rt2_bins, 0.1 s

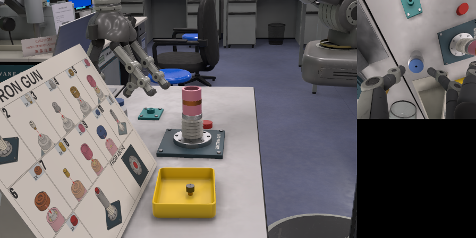R 575 512 141, 0 0 -100, -98 21 0, 55, tips 0 -40 176, 30 124 157, 0 38 178, -30 125 157. Camera 109 1430 427, 30 -89 -34, -95 -31 -2

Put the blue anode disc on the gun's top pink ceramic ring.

0 128 128 126 128 128 128 162 128 128 128 128 128 128 128 128 128 128 128 128
